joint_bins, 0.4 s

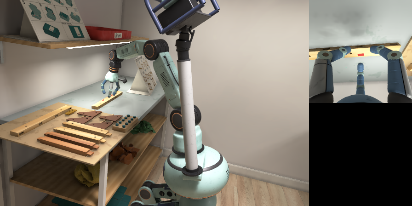R joints 29 19 80 12 63 -90, 512 -246 72, 13 0 -99, 54 84 8, 54, tips 0 -35 146, 30 17 146, -30 17 146. Torso joints 69. Base. Camera -146 1157 534, 23 -92 -31, -95 -28 12

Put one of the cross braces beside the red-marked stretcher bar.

95 100 165 115 118 179 99 128 128 128 128 128 128 128 128 128 128 128 128 128
